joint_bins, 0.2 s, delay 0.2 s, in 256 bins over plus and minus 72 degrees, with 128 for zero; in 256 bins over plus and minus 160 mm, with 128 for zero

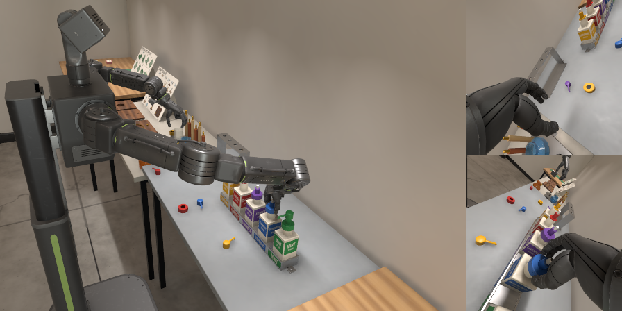R joints 83 57 -100 54 134 -76 -95, 541 -403 155, -1 -1 -100, 14 99 -1, 34, tips 12 14 105, 20 62 105, 6 61 105, -8 33 55, -18 33 50. L joints 81 81 -91 125 72 -47 20, 454 269 203, 0 0 -100, -87 50 0, 45, tips 12 -11 104, 20 -68 105, 5 -68 106, -8 -34 55, -18 -33 50. Torso joints 753. Base. Camera -46 -1177 829, 43 78 -45, 88 -47 4

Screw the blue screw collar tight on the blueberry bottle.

137 136 116 147 102 152 182 54 128 128 128 128 126 127 128 128 128 128 128 127 128 128 127 128 128 128 128 128 128 128 143 128 128 128 128 128 128 128 128 128 128 128 128 128 128 128 128 128 128 128
